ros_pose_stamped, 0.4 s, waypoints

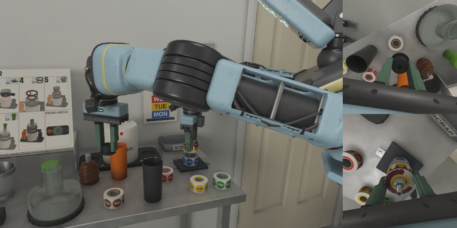R 531 -61 86, 0 0 -100, 5 -100 0, 54. L 655 252 172, 1 0 -100, 99 11 1, 31. Base. Camera 222 741 434, 42 -87 -26, -90 -44 1
right_pose: {position: {x: 0.5308, y: -0.0608, z: 0.0861}, orientation: {x: -1.000, y: -0.026, z: 0.002, w: 0.001}}
right_gripper: {position: 0.0544}
left_pose: {position: {x: 0.6551, y: 0.2519, z: 0.1725}, orientation: {x: 0.669, y: 0.743, z: 0.004, w: 0.001}}
left_gripper: {position: 0.0309}
base: {forward: 0.0000, left: 0.0000, turn_left: 0.000}

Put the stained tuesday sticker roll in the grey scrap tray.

right_pose: {position: {x: 0.5332, y: -0.0644, z: 0.1651}, orientation: {x: -1.000, y: -0.018, z: 0.002, w: 0.001}}
right_gripper: {position: 0.0493}
left_pose: {position: {x: 0.6548, y: 0.2519, z: 0.1728}, orientation: {x: 0.669, y: 0.743, z: 0.004, w: 0.001}}
left_gripper: {position: 0.0193}
base: {forward: -0.0001, left: 0.0000, turn_left: 0.000}
